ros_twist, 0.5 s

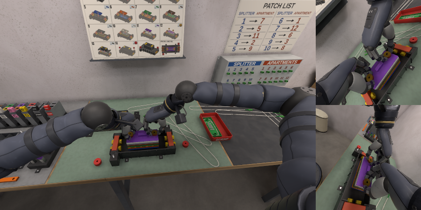R 460 -140 97, 0 -1 -100, 44 90 -1, 17, tips 15 32 124, 24 65 125, 6 63 125, -10 40 64, -21 39 58. L 486 -40 96, -1 1 -100, -81 58 1, 16, tips 18 -32 124, 24 -62 126, 6 -63 125, -10 -40 63, -21 -39 57. Base. Head -20 39. Camera 131 -30 519, 73 -27 -62, -35 -94 0

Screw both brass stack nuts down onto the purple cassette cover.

right_twist: {linear: {x: -0.002, y: 0.002, z: -0.001}, angular: {x: 0.01, y: -0.01, z: -1.57}}
right_gripper: {position: 0.001}
right_thumb: {thumb_x: 0.000, thumb_y: -0.003, thumb_z: 0.000}
right_index: {index_x: 0.000, index_y: 0.000, index_z: 0.000}
right_middle: {middle_x: 0.000, middle_y: 0.000, middle_z: 0.001}
right_ring: {ring_x: 0.000, ring_y: 0.000, ring_z: -0.008}
right_little: {little_x: 0.000, little_y: 0.002, little_z: -0.008}
left_twist: {linear: {x: 0.002, y: 0.002, z: -0.002}, angular: {x: 0.00, y: 0.01, z: -1.58}}
left_gripper: {position: 0.001}
left_thumb: {thumb_x: -0.002, thumb_y: -0.001, thumb_z: 0.001}
left_index: {index_x: -0.001, index_y: 0.002, index_z: 0.000}
left_middle: {middle_x: 0.000, middle_y: 0.002, middle_z: 0.000}
left_ring: {ring_x: 0.000, ring_y: -0.002, ring_z: -0.008}
left_little: {little_x: -0.001, little_y: 0.000, little_z: -0.005}
cmd_vel: {linear: {x: 0.000, y: 0.000}, angular: {z: 0.000}}
head: {pan: 0.00, tilt: 0.00}
